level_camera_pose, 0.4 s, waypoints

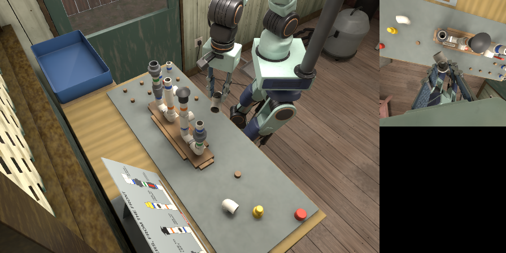R 82 624 621, 0 100 0, -89 0 46, 33. Base. Camera 926, -1 79 61, 100 1 0
R521656405500600500411500546033 B500500500

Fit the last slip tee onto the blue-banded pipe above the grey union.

R512650396500600500400500503000
